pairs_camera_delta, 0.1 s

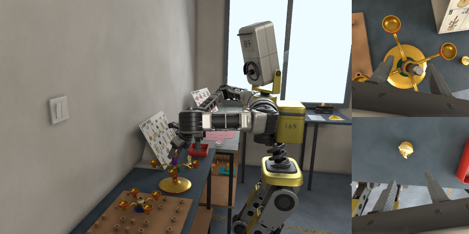R 129 192 1581, 1 97 24, -5 -24 97, 54. L -8 188 1343, -39 77 50, 60 -19 77, 63. Base. Camera 674, -1 -97 -24

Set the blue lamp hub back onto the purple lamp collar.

R: position x=+0 y=+0 z=+0 | L: position x=+2 y=-4 z=-2 rotation rx=-0.1 ry=+0.0 rz=-0.1 | base forward=+0 left=+0 turn_left=+0.0
